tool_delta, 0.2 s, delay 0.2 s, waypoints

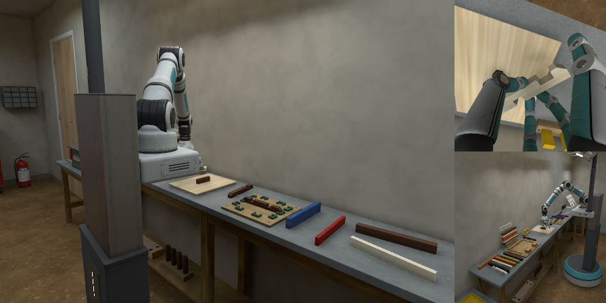R -224 385 1490, 0 100 0, -15 0 99, 20, tips 0 -19 146, 89 -29 145, 11 14 146, -11 14 146, -89 -29 145. Base. Camera 484, 0 19 98, 100 -1 0

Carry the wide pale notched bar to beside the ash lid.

R580573530500500489485t500527481i500500500m505478491r496480491l500500500 B500499500
